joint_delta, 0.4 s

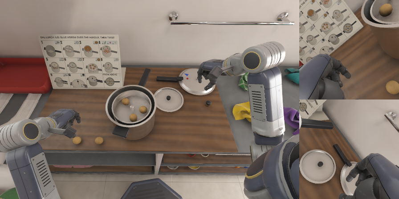R joints 60 43 -46 114 47 -100 -1, 458 -282 255, 0 0 -100, 97 26 0, 14, tips 15 26 125, 15 67 125, 7 44 74, -10 40 66, -21 39 60. L joints 101 6 -83 124 22 -90 -20, 395 250 145, 0 0 -100, -98 19 -1, 29, tips 15 -16 125, 15 -77 126, 6 -43 74, -10 -40 66, -21 -39 60. Torso joints 643. Base. Head -9 54. Camera 104 -11 694, 57 -9 -81, -15 -99 0

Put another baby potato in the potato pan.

R500499499502499500500501t500500500i500499499m500500500r500500500l500500500 L480314658472392541331501t500500500i500500500m500500499r500500500l501500500 B500500500 E501500
